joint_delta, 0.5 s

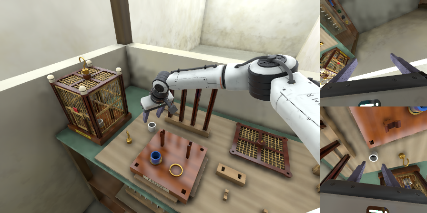R joints 93 32 -113 70 86 -51 37, 668 -232 105, 39 4 -92, -10 100 0, 62. L joints 143 82 -90 129 101 -114 65, 341 383 430, 47 18 -87, -35 94 0, 128. Torso joints 405. Base. Head -25 37. Camera 149 -37 588, 72 -34 -60, -42 -91 0

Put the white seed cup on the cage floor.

R490491501479495506502500 B500500500
